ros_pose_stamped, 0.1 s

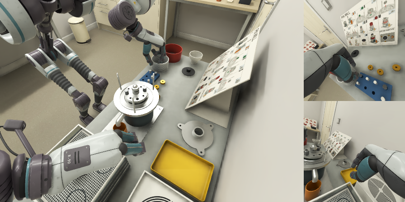R 857 -357 180, 15 46 -87, 69 58 43, 15, tips 21 40 153, 30 76 154, 6 75 154. L 691 96 115, 7 6 -100, -71 -69 -9, 12, tips 21 -35 153, 23 -81 155, 9 -54 92. Base. Camera 978 -442 540, -31 55 -77, 86 50 1
right_pose: {position: {x: 0.8567, y: -0.3574, z: 0.1795}, orientation: {x: -0.383, y: -0.889, z: -0.249, w: 0.023}}
right_gripper: {position: 0.0148}
right_thumb: {thumb_x: 0.0214, thumb_y: 0.0403, thumb_z: 0.1534}
right_index: {index_x: 0.0297, index_y: 0.0755, index_z: 0.1542}
right_middle: {middle_x: 0.0060, middle_y: 0.0754, middle_z: 0.1541}
left_pose: {position: {x: 0.6905, y: 0.0963, z: 0.1154}, orientation: {x: -0.920, y: 0.389, z: -0.021, w: 0.039}}
left_gripper: {position: 0.0124}
left_thumb: {thumb_x: 0.0212, thumb_y: -0.0348, thumb_z: 0.1534}
left_index: {index_x: 0.0233, index_y: -0.0812, index_z: 0.1546}
left_middle: {middle_x: 0.0089, middle_y: -0.0539, middle_z: 0.0923}
base: {forward: 0.0000, left: 0.0000, turn_left: 0.000}

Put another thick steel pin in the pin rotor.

right_pose: {position: {x: 0.8567, y: -0.3571, z: 0.1800}, orientation: {x: -0.382, y: -0.890, z: -0.249, w: 0.023}}
right_thumb: {thumb_x: 0.0216, thumb_y: 0.0403, thumb_z: 0.1534}
right_index: {index_x: 0.0297, index_y: 0.0755, index_z: 0.1539}
right_middle: {middle_x: 0.0060, middle_y: 0.0756, middle_z: 0.1544}
left_pose: {position: {x: 0.6872, y: 0.1038, z: 0.1111}, orientation: {x: -0.922, y: 0.384, z: -0.016, w: 0.041}}
left_gripper: {position: 0.0123}
left_thumb: {thumb_x: 0.0215, thumb_y: -0.0347, thumb_z: 0.1532}
left_index: {index_x: 0.0233, index_y: -0.0811, index_z: 0.1546}
left_middle: {middle_x: 0.0089, middle_y: -0.0539, middle_z: 0.0921}
base: {forward: 0.0001, left: -0.0001, turn_left: 0.000}
